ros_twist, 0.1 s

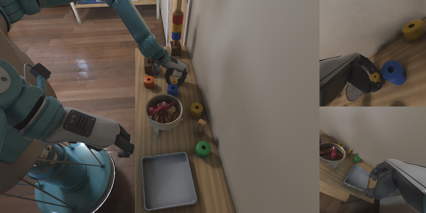R 438 -68 243, 0 0 -100, 100 0 0, 36, tips 15 22 124, 24 72 126, 6 72 125. L 566 358 20, -1 0 -100, -93 -37 1, 36, tips 15 -21 124, 24 -72 125, 6 -72 125. Base. Camera 562 -191 586, -7 58 -81, 99 11 -1

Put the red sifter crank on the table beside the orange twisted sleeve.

right_twist: {linear: {x: 0.000, y: 0.000, z: 0.000}, angular: {x: 0.00, y: 0.00, z: 0.00}}
right_gripper: {position: 0.037}
right_thumb: {thumb_x: 0.000, thumb_y: 0.000, thumb_z: 0.000}
right_index: {index_x: 0.000, index_y: 0.000, index_z: 0.000}
right_middle: {middle_x: 0.000, middle_y: 0.000, middle_z: 0.000}
left_twist: {linear: {x: 0.001, y: 0.000, z: 0.143}, angular: {x: 0.00, y: 0.00, z: 0.00}}
left_gripper: {position: 0.036}
left_thumb: {thumb_x: 0.000, thumb_y: 0.000, thumb_z: 0.000}
left_index: {index_x: 0.000, index_y: 0.000, index_z: 0.000}
left_middle: {middle_x: 0.000, middle_y: 0.000, middle_z: 0.000}
cmd_vel: {linear: {x: 0.000, y: 0.000}, angular: {z: 0.00}}
